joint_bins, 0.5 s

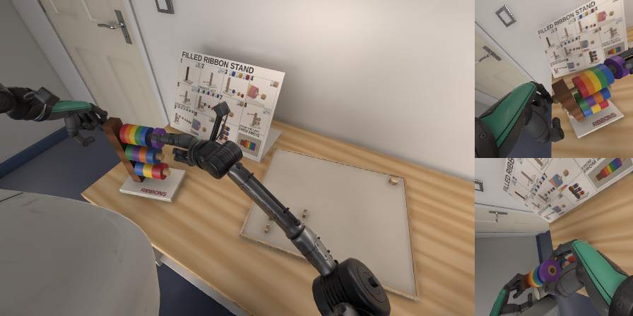R joints 67 21 -51 103 52 -50 134, 576 142 212, 7 100 4, 71 -2 -70, 45, tips 15 16 125, 24 76 126, 6 76 125, -10 43 56, -22 42 51. L joints 103 78 -72 108 85 -69 31, 559 318 208, 0 -18 -98, -100 4 -1, 19, tips 17 -24 106, 17 -71 108, 6 -44 74, -10 -40 66, -22 -39 59. Torso joints 148. Base. Camera 178 -152 601, 67 17 -72, 20 -98 -4

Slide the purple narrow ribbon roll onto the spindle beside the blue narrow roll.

133 121 122 122 123 130 133 78 128 128 128 128 128 128 128 128 128 128 128 128 128 128 128 128 128 128 128 128 128 128 51 128 128 128 128 128 127 128 128 128 128 128 128 128 128 128 128 128 128 128
